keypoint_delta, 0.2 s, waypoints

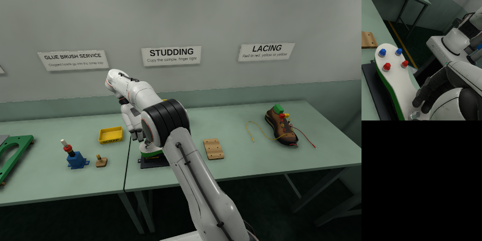R -168 607 553, -1 100 0, 65 0 -76, 22, tips 21 45 177, 34 88 178, 8 88 178, -14 57 93, -31 55 85. Base. Camera 761, 0 67 75, 100 0 0

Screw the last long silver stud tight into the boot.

R498499499492501485514501515t500500500i500500500m500500500r500500500l500501500 B500500500
